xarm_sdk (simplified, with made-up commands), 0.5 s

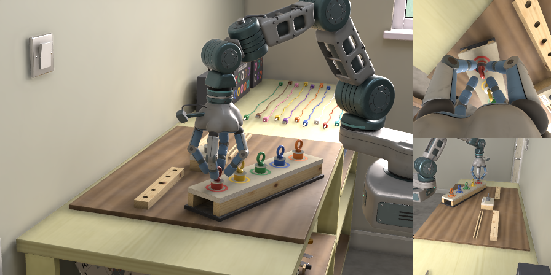R 503 221 116, 0 0 -100, 5 -100 0, 37, tips 0 -29 157, 25 0 156, 0 27 157, -25 0 156. Base. Camera 112 1625 614, 27 -92 -28, -96 -29 3
arm.set_servo_cartesian([502.9, 220.8, 116.1, -180.0, 0.0, 2.6])
arm.set_gripper_position(195)
arm.move_thumb(0.0, -28.7, 156.8)
arm.move_index(25.2, 0.0, 156.2)
arm.move_middle(0.0, 27.1, 156.8)
arm.move_ring(-25.4, 0.0, 156.2)
base.move(0.0, 0.0, 0.0)

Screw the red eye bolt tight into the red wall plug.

arm.set_servo_cartesian([502.5, 221.2, 150.2, -180.0, 0.0, 2.7])
arm.set_gripper_position(199)
arm.move_thumb(0.0, -28.4, 157.2)
arm.move_index(27.0, 0.0, 157.3)
arm.move_middle(0.0, 28.0, 157.0)
arm.move_ring(-27.6, 0.0, 157.2)
